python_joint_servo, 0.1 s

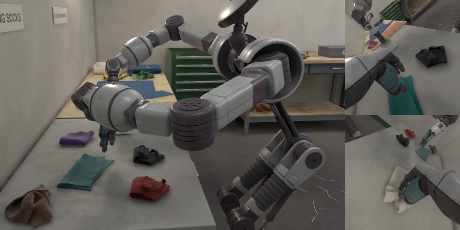R joints -28 122 35 97 140 -53 -83, 668 -373 872, 0 -11 -99, 0 99 -11, 1, tips 23 49 152, 31 72 154, 6 70 153. L joints 107 46 -80 96 112 -70 -59, 694 109 892, -1 0 -100, 24 97 0, 45, tips 21 -26 153, 30 -90 155, 6 -91 155. Torso joints 393. Base. Camera 586 1332 1394, -12 -95 -30, -99 12 1
right.servo_j([-0.491, 2.122, 0.605, 1.685, 2.442, -0.918, -1.454])
right.gripper.move(0.001)
right.move_thumb(0.023, 0.049, 0.152)
right.move_index(0.031, 0.072, 0.154)
right.move_middle(0.006, 0.070, 0.153)
left.servo_j([1.859, 0.798, -1.399, 1.680, 1.950, -1.229, -1.037])
left.gripper.move(0.045)
left.move_thumb(0.021, -0.026, 0.153)
left.move_index(0.030, -0.090, 0.155)
left.move_middle(0.006, -0.091, 0.155)
torso.move(0.393)
base.move(0.000, 0.000, 0.000)

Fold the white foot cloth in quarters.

right.servo_j([-0.504, 2.118, 0.612, 1.679, 2.449, -0.917, -1.466])
right.gripper.move(0.000)
right.move_thumb(0.024, 0.069, 0.144)
right.move_index(0.029, 0.057, 0.149)
right.move_middle(0.007, 0.064, 0.151)
left.gripper.move(0.044)
